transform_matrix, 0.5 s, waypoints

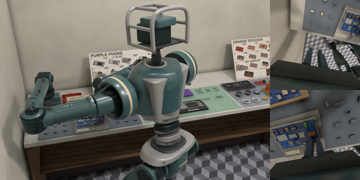R 362 52 39, 1 0 -100, -49 -87 0, 10. L 398 332 156, -1 0 -100, -50 -87 0, 18. Base. Camera -716 888 953, 61 -63 -48, -71 -70 1
right matrix: 0.869 -0.495 0.005 0.362 -0.495 -0.869 0.003 0.052 0.003 -0.005 -1.000 0.039; gripper: 0.010
left matrix: 0.868 -0.496 -0.010 0.398 -0.496 -0.868 0.000 0.332 -0.008 0.005 -1.000 0.156; gripper: 0.018
base: 0.000 0.000 0.000

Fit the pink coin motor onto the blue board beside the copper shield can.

right matrix: 0.869 -0.495 0.011 0.361 -0.495 -0.869 -0.003 0.052 0.011 -0.003 -1.000 0.030; gripper: 0.000
